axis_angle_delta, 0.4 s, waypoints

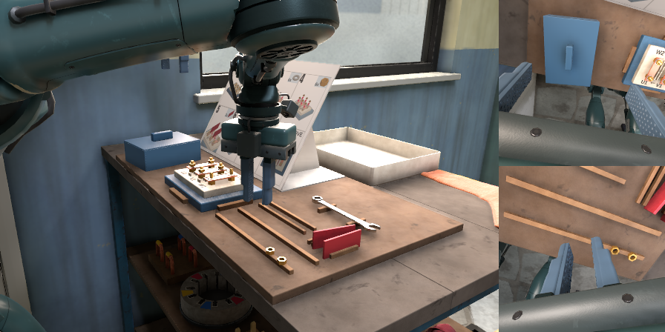R 434 -170 95, 0 0 -100, 54 -84 0, 23. L 498 321 266, 0 0 -100, 0 -100 0, 110. Base. Camera 79 -711 355, 50 81 -31, 85 -53 0

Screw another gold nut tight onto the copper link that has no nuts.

right position: -1.6 -6.4 -1.9; rotation: -0.01 0.00 1.00 14.3
left position: 0.0 0.0 0.0; rotation: 0.99 -0.07 -0.08 0.1
base: 0.0 0.0 0.0
